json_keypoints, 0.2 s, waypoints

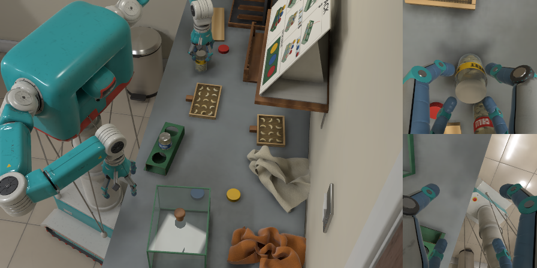R 387 -258 106, 0 1 -100, -99 14 0, 100, tips 0 -57 123, 56 0 123, 0 56 123, -57 0 123. L 281 415 80, -1 -1 -100, -34 -94 1, 56, tips 0 35 123, 34 0 123, 0 -35 123, -35 0 123. Base. Camera 1062 -912 1419, -33 56 -76, 86 51 0
{"right": {"points": [387.0, -258.5, 225.9, 446.4, -265.8, 105.9, 327.8, -249.6, 105.9], "thumb": [0.0, -56.9, 123.3], "index": [56.2, 0.0, 123.4], "middle": [0.0, 56.2, 123.4], "ring": [-56.6, 0.0, 123.3]}, "left": {"points": [282.3, 415.6, 200.3, 268.4, 378.9, 80.6, 294.1, 450.8, 79.9], "thumb": [0.0, 34.8, 123.1], "index": [34.3, 0.0, 122.8], "middle": [0.0, -35.0, 122.7], "ring": [-34.6, 0.0, 122.7]}, "base": [0.0, 0.0, 0.000]}

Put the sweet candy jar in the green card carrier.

{"right": {"points": [386.9, -258.5, 225.9, 446.2, -265.8, 105.9, 327.8, -249.7, 105.9], "thumb": [0.0, -56.3, 123.2], "index": [56.5, 0.0, 123.4], "middle": [0.0, 56.5, 123.4], "ring": [-56.4, 0.0, 123.2]}, "left": {"points": [281.9, 415.6, 200.8, 269.0, 381.6, 81.1, 292.8, 448.2, 80.5], "thumb": [0.0, 33.8, 123.1], "index": [35.3, 0.0, 122.8], "middle": [0.0, -35.0, 123.7], "ring": [-34.6, 0.0, 123.7]}}
